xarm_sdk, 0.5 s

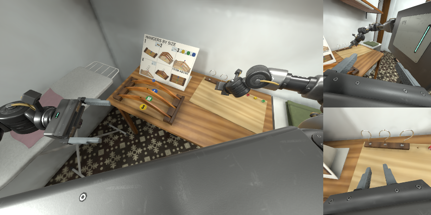R 509 -499 122, 63 -29 -72, -43 -90 -1, 34. L 299 131 347, -20 -97 -12, -98 21 -6, 110. Base. Camera 118 -16 645, 52 -12 -84, -22 -97 0
right.set_servo_cartesian([508.6, -498.6, 121.9, -179.2, -43.7, -25.9])
right.set_gripper_position(261)
left.set_servo_cartesian([299.2, 130.7, 346.9, -153.8, -82.1, -128.3])
left.set_gripper_position(850)
base.move(0.0, 0.0, 0.0)

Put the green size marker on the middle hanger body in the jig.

right.set_servo_cartesian([462.0, -620.2, 99.9, -179.9, -43.9, -40.8])
left.set_servo_cartesian([299.2, 130.8, 346.8, -153.8, -82.1, -128.3])
